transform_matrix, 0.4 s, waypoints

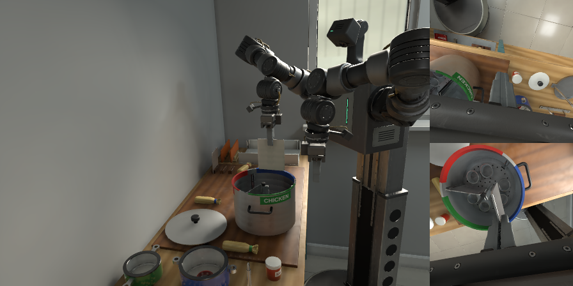R 409 -13 334, 0 -1 -100, -62 -79 1, 2. L 400 285 303, 0 0 -100, 56 83 0, 0. Base. Camera 887 1012 709, -23 -92 -31, -96 26 -9
right matrix: 0.785 -0.619 -0.001 0.409 -0.619 -0.785 -0.007 -0.013 0.003 0.006 -1.000 0.334; gripper: 0.002
left matrix: -0.826 0.564 -0.002 0.400 0.564 0.826 0.004 0.285 0.003 0.002 -1.000 0.303; gripper: 0.000
base: 0.000 0.000 0.000

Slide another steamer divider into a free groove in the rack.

right matrix: 0.870 -0.492 -0.003 0.403 -0.492 -0.870 -0.003 0.044 -0.001 0.004 -1.000 0.318; gripper: 0.000
left matrix: -0.826 0.564 -0.001 0.400 0.564 0.826 0.003 0.285 0.003 0.002 -1.000 0.303
